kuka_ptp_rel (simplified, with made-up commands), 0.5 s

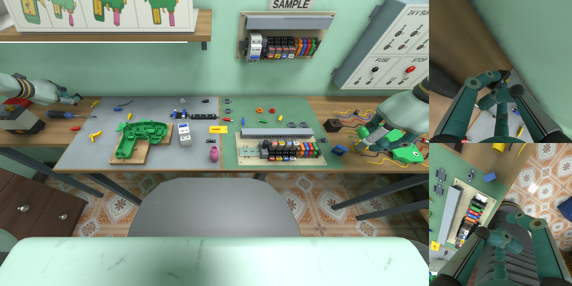R joints 123 81 -103 126 -121 129 0, 326 -399 149, 0 0 -100, -100 0 0, 30, tips 0 27 106, 18 11 146, -18 10 146. L joints 87 69 -93 58 -83 51 -40, 630 606 61, 67 -9 -73, 73 -9 68, 17, tips 0 -28 106, 10 -2 148, -11 -1 148. Torso joints 250. Base. Head 0 55. Camera 98 0 475, 58 0 -82, 0 -100 0

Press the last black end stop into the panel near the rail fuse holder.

R: PTP_REL {A1 -0.07, A2 -0.19, A3 -0.05, A4 -0.28, A5 0.03, A6 -0.07, A7 -0.06}
R: GRIP(29.9)
L: PTP_REL {A1 11.78, A2 7.29, A3 -6.95, A4 33.59, A5 -27.50, A6 3.85, A7 37.88}
L: GRIP(1.7)
